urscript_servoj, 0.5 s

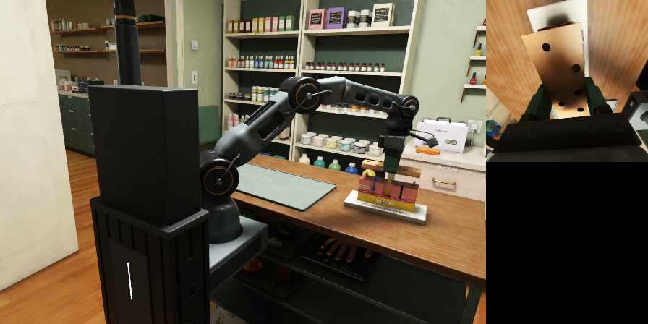R joints 40 42 60 1 79 46, 499 -343 151, 0 0 -100, -100 -7 0, 56. Torso joints 430. Base. Camera -559 -492 432, 79 54 -28, 57 -82 3
servoj([0.6951, 0.7324, 1.0485, 0.0142, 1.3733, 0.8039])
rq_move(104)
set_torso([0.430])
set_base([0.000, 0.000, 0.0000])

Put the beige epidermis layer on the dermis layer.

servoj([0.6926, 0.7346, 1.0704, 0.0100, 1.3447, 0.8082])
rq_move(131)
